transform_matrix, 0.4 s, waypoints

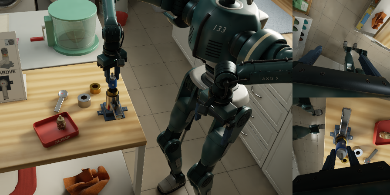R 422 -174 186, -1 0 -100, 100 10 -1, 33. L 347 305 287, 0 0 -100, 0 -100 0, 110. Base. Camera 950 747 1023, -46 -59 -66, -82 56 7
right matrix: -0.098 0.995 -0.008 0.422 0.995 0.098 -0.002 -0.174 -0.001 -0.008 -1.000 0.186; gripper: 0.033
left matrix: 1.000 0.000 0.001 0.347 0.000 -1.000 0.000 0.305 0.001 0.000 -1.000 0.287; gripper: 0.110
base: 0.000 0.000 0.000

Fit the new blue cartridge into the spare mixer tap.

right matrix: -0.169 0.986 -0.007 0.423 0.986 0.169 -0.005 -0.173 -0.004 -0.008 -1.000 0.171; gripper: 0.021
left matrix: 1.000 0.000 0.000 0.346 0.000 -1.000 0.000 0.305 0.000 0.000 -1.000 0.287
